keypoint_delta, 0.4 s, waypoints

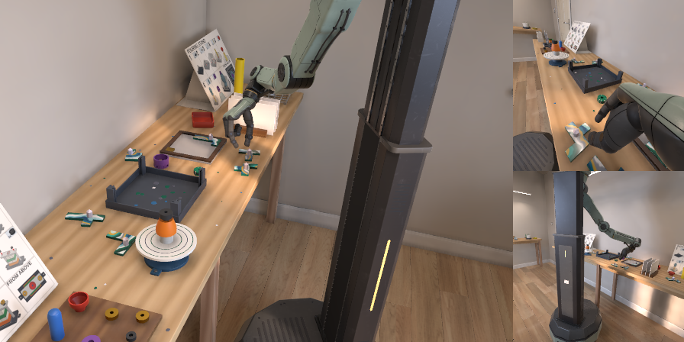R 4 792 1599, 19 89 -41, -90 0 -43, 11, tips 19 35 149, 21 78 150, 8 53 90, -13 48 79. Base. Camera 1678, 4 49 87, 100 -8 0

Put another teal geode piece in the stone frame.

R520559456t500500500i500501500m500500500r500500500
